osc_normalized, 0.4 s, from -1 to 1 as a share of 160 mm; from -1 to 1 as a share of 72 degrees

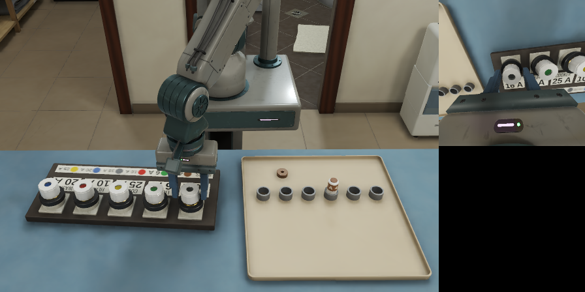R 525 -70 78, 1 -1 -100, -11 -99 1, 48. Base. Camera 1145 -11 710, -77 0 -64, 1 100 -1

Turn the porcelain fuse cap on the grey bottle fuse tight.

[-0.001, 0.003, 0.002, -0.008, 0.004, 0.625, 0.13, 0.000, 0.000, 0.000]
